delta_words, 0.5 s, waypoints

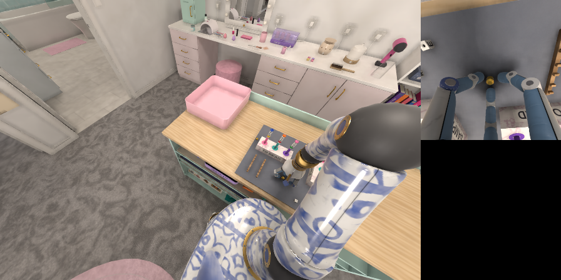R 368 689 241, 1 100 0, -31 0 95, 28, tips 0 -22 147, 19 12 146, -19 11 146. Base. Camera 716, 0 83 56, 100 0 0

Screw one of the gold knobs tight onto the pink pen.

R right 0 tipaway 0 close 18t500510500i492495500m507497500 B500500500
